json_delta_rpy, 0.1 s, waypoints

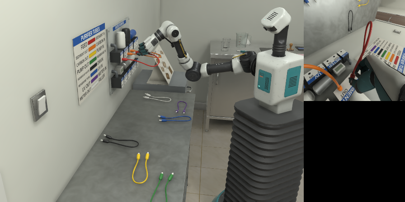R 551 -549 1210, 52 -72 -45, 62 69 -39, 2, tips 16 36 123, 16 59 124, 7 45 63, -10 42 56, -22 42 51. Base. Camera 1261 1073 1668, -40 -82 -40, -90 44 0

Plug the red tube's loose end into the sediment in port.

{"arm": {"position": {"x": 4.8, "y": -8.5, "z": -4.4}, "rotation": {"roll": -3.7, "pitch": 2.6, "yaw": 3.0}, "grip": 0.00, "thumb": {"thumb_x": 4.2, "thumb_y": 32.6, "thumb_z": -16.9}, "index": {"index_x": 7.2, "index_y": -33.2, "index_z": -18.2}, "middle": {"middle_x": 0.0, "middle_y": 0.0, "middle_z": -0.1}, "ring": {"ring_x": 0.5, "ring_y": -1.2, "ring_z": 1.0}, "little": {"little_x": 0.4, "little_y": 0.0, "little_z": 0.0}}, "base": {"forward": 0.2, "left": -0.2, "turn_left": 0.0}}
